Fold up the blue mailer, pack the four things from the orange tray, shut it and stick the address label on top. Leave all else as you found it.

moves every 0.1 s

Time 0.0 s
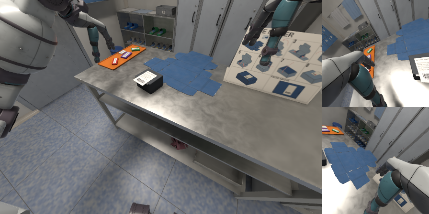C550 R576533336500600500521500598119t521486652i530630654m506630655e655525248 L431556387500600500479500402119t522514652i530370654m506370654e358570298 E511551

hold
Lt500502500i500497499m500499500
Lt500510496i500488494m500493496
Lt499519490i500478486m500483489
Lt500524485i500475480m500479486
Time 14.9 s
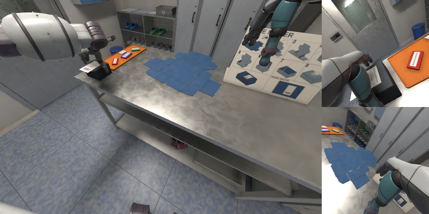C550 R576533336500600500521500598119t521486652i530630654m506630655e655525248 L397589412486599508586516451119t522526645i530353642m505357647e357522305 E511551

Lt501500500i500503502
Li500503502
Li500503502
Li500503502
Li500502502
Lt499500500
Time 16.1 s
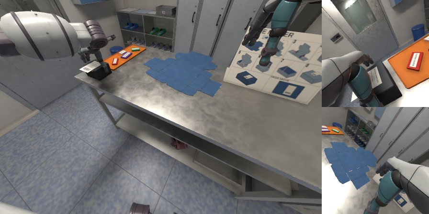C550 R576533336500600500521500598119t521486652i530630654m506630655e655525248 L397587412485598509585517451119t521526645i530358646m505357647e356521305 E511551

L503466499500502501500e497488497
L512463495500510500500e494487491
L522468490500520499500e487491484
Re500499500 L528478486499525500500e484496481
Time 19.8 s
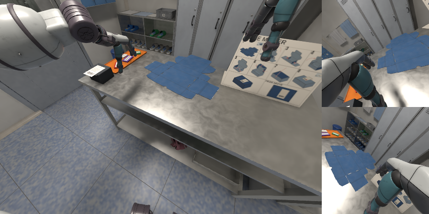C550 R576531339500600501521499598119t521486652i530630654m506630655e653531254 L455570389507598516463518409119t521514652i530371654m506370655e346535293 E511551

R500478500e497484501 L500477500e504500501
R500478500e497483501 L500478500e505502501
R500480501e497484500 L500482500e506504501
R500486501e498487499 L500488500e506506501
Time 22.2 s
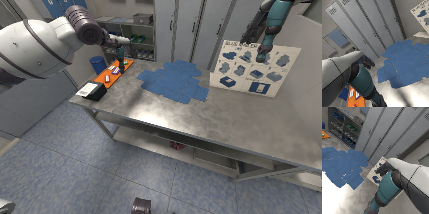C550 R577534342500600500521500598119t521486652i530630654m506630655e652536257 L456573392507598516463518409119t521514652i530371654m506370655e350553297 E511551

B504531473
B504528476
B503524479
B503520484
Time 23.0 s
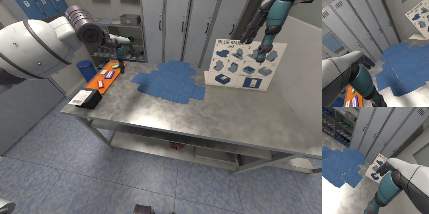C550 R577534342500600500521500598119t521486652i530630654m506630655e652536257 L456573392507598516463518409119t521514652i530371654m506370655e350553296 E511551

hold
hold
hold
E499500
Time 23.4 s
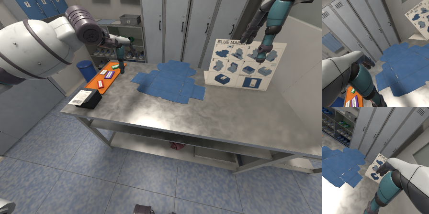C550 R577534342500600500521500598119t521486652i530630654m506630655e652536257 L456573392507598516463518409119t521514652i530371654m506370655e350553297 E511551

E487497
E468492
E454488
E459489
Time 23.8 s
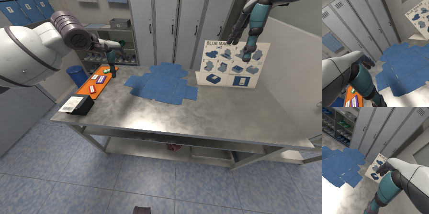C549 R565534349500600500511500599119t521486652i530630654m506630655e648537272 L440573387505598517472518406119t521514652i530371654m506370655e344554281 E505549

hold
hold
hold
hold
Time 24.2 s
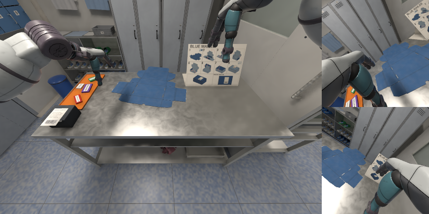C547 R554535354500600500502500600119t521486652i530630654m506630655e644537285 L426574381504598517481518403119t521514652i530371654m506370655e340554267 E500548

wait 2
R499502503 L501501503t500495501i500502501
R493514518501498500500t500503501i500497501m500496500 L505507516500501500500t500492502i500506501m500504500
R486527534502497500500t500507501i500493501m500493500 L510514530t500490501i500509501m500507500
R483535543503496501500t500510501i500490501m500490500 L513519539501501500500t500489500i500509500m500510500
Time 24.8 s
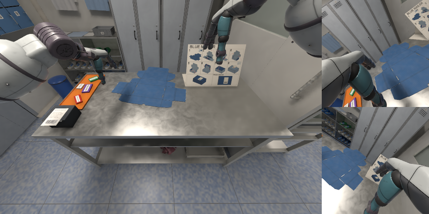C547 R551540361500600502500498600116t521490653i530626655m506627654e641540288 L428576388504598517480518404110t522506653i530378656m506373655e343557273 E500548

R483535545503496501500t500511500i500490500m500489500 L513518540501502500500t500494500i500506499m500511500
R483534543504496501500t500510500i500490500m500489500 L513517538501502500500t500497500i500501499m500510500e520511526
R482533541504496501500t500510500i500490500m500489500 L513515537502502500500t500497500i500502500m500505500e520509525
R482533541504497501500t500506500i500496500m500495500 L513516537i501500500m500499500e521510524
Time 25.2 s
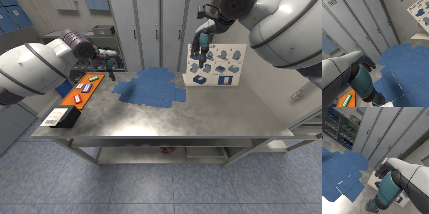C547 R544554380499600505494495600089t522503653i530612655m506613654e635548294 L434583404504598518477518404094t522499653i530384655m506385655e352562284 E500548

R483534543505497501500t500505500i500497500m500496500 L512517538502501500500t500488501i500507501m500502500e522510523
R483535544505496501500t500504500m500499500 L512518539502501499500t500499500i500501500m500502500
R483535543504496501500t500511500i500494500m500496500 L512517538502502499500t500497500m500502500
R483534542504496501500t500501500i500499500m500499500 L513517537t500505499i500499499
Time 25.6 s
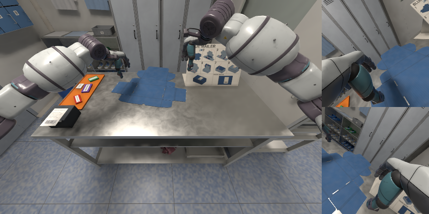C547 R537569398498600509489491599078t522510653i530608655m506609654e627555300 L440591420506598519475520405087t522494654i530386655m506387655e363566294 E500548

R482533542505496501500t500498500 L513516538502501500500
R482534542505496501500t500495500 L513517538502501500500
R483533543504496501500 L513517538502502500500e528503522
R483534543504496500500 L512517538e530501522
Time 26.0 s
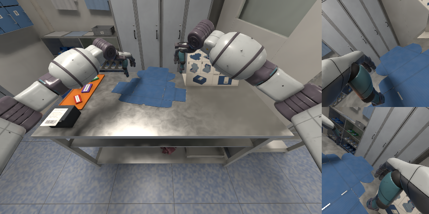C547 R530583417496599513483486598080t521508653i530608655m506608654e616561306 L446598436507598519472521406090t522497653i530387655m506387655e376568304 E500548

R483534542505497500500 L512516538502501500500e532502521
R483533542505497501500 L513517537502501500500e535502522
R483534542505496501500 L513517538502501500500e537500522
R482533543505496501500 L513517538502502500500
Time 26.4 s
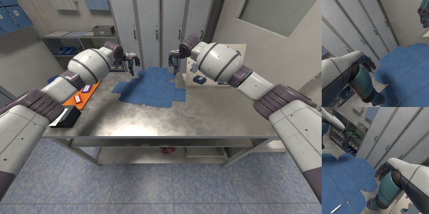C547 R523597435495598518478482596080t521508653i530609655m506608654e603566312 L452605452507598520471522407090t522497653i530387655m506387655e391568314 E500548

R483534543504496501500 L512518538
R483533543504496501500 L512516539502501500500
R484530539505497501500 L512515536502501500500
R490519524 L508510522
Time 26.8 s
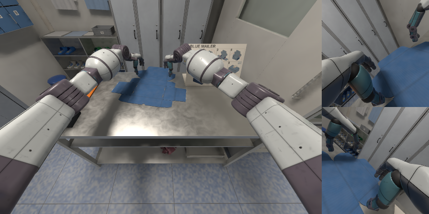C547 R517611453493598521472478593080t521508653i530609655m506608654e586569319 L458612468509597521468523408090t522497653i530387655m506387655e414565323 E500548

R497507509 L502503508502500501500
hold
L499498499
hold
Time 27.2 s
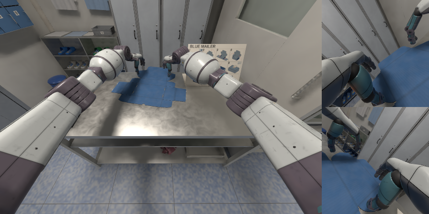C547 R516612456493597523472476593080t521508653i530609655m506608654e583569320 L458612471508597523468524408090t522497653i530387655m506387655e417565325 E500548

R500501501
R500501502 L500502501
R500500501 L500501500
R500500500
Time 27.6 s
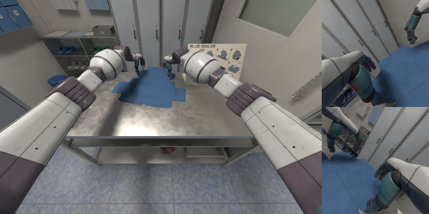C547 R516613456493597523472476593080t521508653i530609655m506608654e583569320 L458613471508597523468524408090t522497653i530387655m506387655e417565324 E500548

hold
hold
hold
R501507501 L500507500
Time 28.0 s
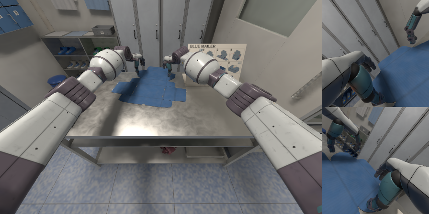C547 R516613456493597523472476593080t521508653i530609655m506608654e583569320 L458613471508597523468524408090t522497653i530387655m506387655e417565324 E500548

R501514501 L501514500
R501518500 L502518501
R501517500 L501517501
R501516501 L501516500
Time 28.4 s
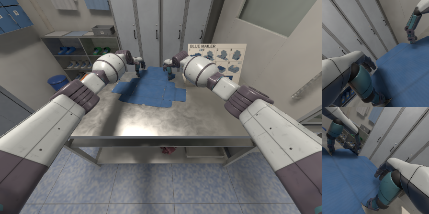C547 R516620456493597523472476593080t521508653i530609655m506608654e582572319 L458620471508597523468524408090t521497653i530387655m506387655e420567324 E500548

R501515500 L501515500
R500510500 L501514500
L500514501
Rt500497500 Lt502503501
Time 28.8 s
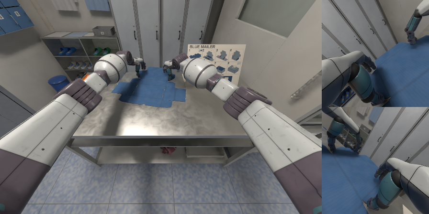C547 R516622457493597523472476593078t521510653i530609655m506608654e581573320 L459620471508597521467523408088t519495653i530387655m506387655e422567326 E500548

Lt503503501
R500507501t500496500 L499512501t503504501
R502506492 L501508491t504504500
R504504482 L502504480t504506500e456518482
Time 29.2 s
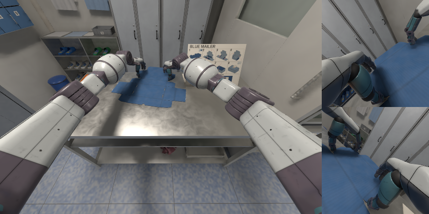C547 R517622453493597523472476593077t521512653i530609655m506608654e583573318 L459620468507598521467522408086t520493654i530387655m506387655e419568324 E500548

R506504475t501493500e528513486 L503503472e451519478
R505504472e527514485 L505503468t504508499e457517478
R506504473t501493500e526511485 L505503468
R506504474t501493500e525509486 L505503469t502506499
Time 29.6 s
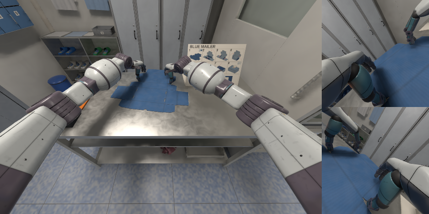C547 R519622442493597523473476593079t521509653i530609655m506608654e594578313 L461620455507597523468524408091t523499653i530387655m506387655e401575316 E500548

R506505474e524508486 L505504469
R505505473t501494500e523508485 L505503468
R506505473e521508485 L505503468t500503500
R506505473 L505503469
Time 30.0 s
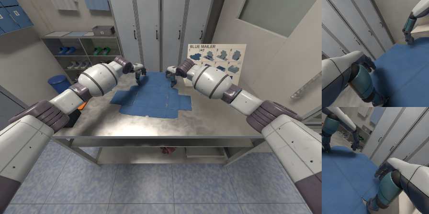C547 R521622431493597523473476593081t522507654i530609655m506608654e604581307 L463621442508597523468524408092t523499653i530387655m506387655e390579309 E500548

R505505473 L505503469
R505505473t500495499 L505503469t500502500
R506505473 L504503469
R505505473 L505503469t500502499
